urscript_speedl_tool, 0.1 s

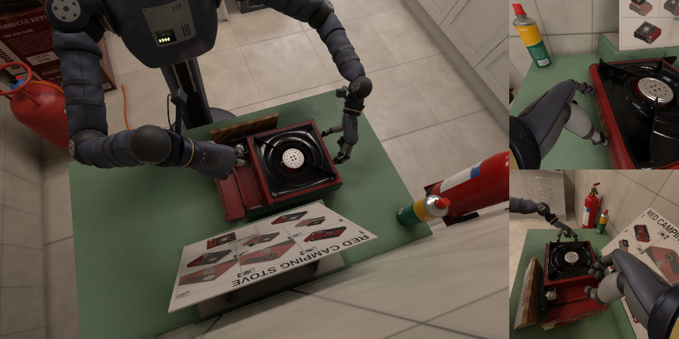R -62 609 291, 11 91 39, 96 0 -27, 24, tips 15 27 124, 23 66 126, 6 66 125, -10 41 66, -21 39 59. L 267 840 431, -56 79 -23, -38 0 93, 96, tips 10 10 123, 22 -102 125, 6 -102 125, -10 -40 66, -22 -39 59. Base. Camera 902, 1 92 38, 100 -1 0

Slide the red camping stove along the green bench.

speedl(in_tool([-0.005, 0.002, -0.001, 0.00, 0.00, 0.00]), a=5) # right
rq_move(191) # right
set_thumb([0.000, 0.000, 0.000]) # right
set_index([0.000, 0.000, 0.000]) # right
set_middle([0.000, 0.000, 0.000]) # right
set_ring([0.000, 0.000, 0.000]) # right
set_little([0.000, 0.000, 0.000]) # right
speedl(in_tool([0.023, 0.000, 0.014, 0.00, 0.00, 0.00]), a=5) # left
rq_move(2) # left
set_thumb([0.000, 0.000, 0.000]) # left
set_index([0.000, 0.000, 0.000]) # left
set_middle([0.000, 0.000, 0.000]) # left
set_ring([0.000, 0.000, 0.000]) # left
set_little([0.000, 0.000, 0.000]) # left
set_base([0.000, 0.000, 0.00])
